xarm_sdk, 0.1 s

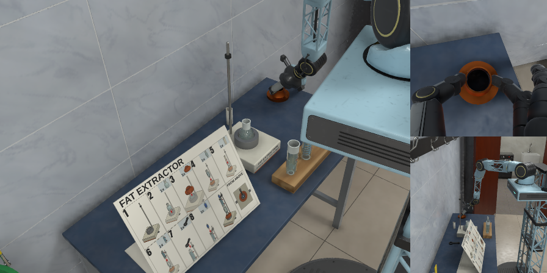R 578 -602 43, 57 -27 -78, -41 -91 1, 45, tips 0 -36 175, 30 107 170, 0 33 178, -30 107 170. Camera -6 755 1033, 46 -61 -65, -83 -55 -7
arm.set_servo_cartesian([578.4, -602.0, 43.0, 179.4, -39.2, -24.0])
arm.set_gripper_position(251)
arm.move_thumb(0.0, -35.7, 175.3)
arm.move_index(30.3, 106.8, 170.3)
arm.move_middle(0.0, 32.6, 177.7)
arm.move_ring(-30.3, 106.8, 170.3)

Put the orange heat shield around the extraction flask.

arm.set_servo_cartesian([578.5, -602.2, 44.7, 179.4, -39.2, -24.0])
arm.set_gripper_position(170)
arm.move_thumb(0.0, -7.4, 165.5)
arm.move_index(30.3, 98.8, 175.3)
arm.move_middle(0.0, -8.7, 160.7)
arm.move_ring(-30.3, 98.8, 175.3)
